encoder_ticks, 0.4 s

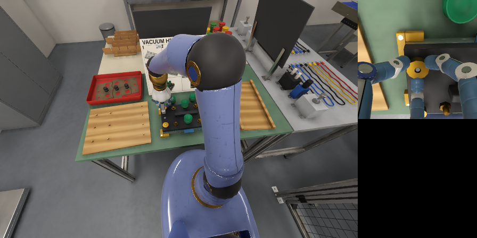R joints -19 20 3 109 -2 51 145, 455 155 64, 0 -1 -100, -53 -85 0, 23, tips 0 -19 146, 17 10 146, -17 10 147. Torso joints 445. Base. Head -9 57. Camera 9 141 635, 53 -8 -84, -15 -99 0
1834,2274,2087,3287,2026,2632,3696,23,0,-19,146,17,10,146,-17,10,147,445,0,0,2048,1950,2701

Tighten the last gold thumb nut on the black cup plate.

1791,2272,2034,3287,2055,2630,3942,8,0,-8,141,0,1,138,-2,1,139,445,0,0,2048,1951,2699
